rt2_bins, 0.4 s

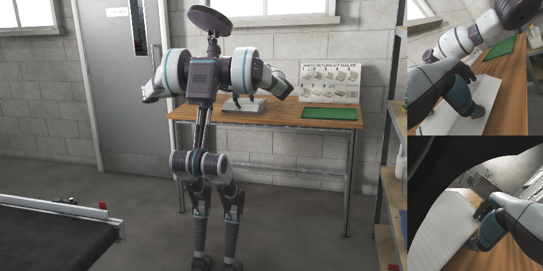R 830 25 897, -13 30 -95, -38 87 32, 62, tips 21 17 153, 30 99 154, 6 99 155. L 636 -36 905, 24 -32 -92, -55 73 -40, 80, tips 21 -9 153, 30 -108 155, 6 -110 154. Base. Camera -1723 -639 1519, 88 34 -33, 34 -94 -5

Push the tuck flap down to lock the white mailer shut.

0 120 128 128 128 128 128 122 128 128 129 128 128 128 128 128 128 147 131 114 98 106 130 81 128 129 128 128 128 128 128 129 128 128 128 128
